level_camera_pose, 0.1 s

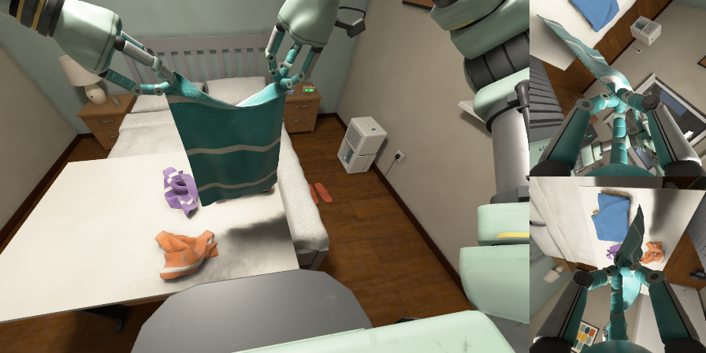R 35 161 419, -31 91 29, -35 18 -92, 0, tips 0 -6 146, 9 7 147, -6 2 146. L -186 161 385, 60 72 36, -15 -34 93, 0, tips 0 7 148, -2 -7 143, -8 -2 147. Base. Head -8 48. Camera 1542, 0 74 67, 100 0 0
R509540355469591529465518408000t500500500i500500500m500500500 L454540346560572536485466593000t500500500i500500500m500500500 B500500500 E500500

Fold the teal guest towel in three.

R509541355469591529465518408037t500527480i466479469m532483470 L453540346560572536485466593040t500469478i476521474m535517468
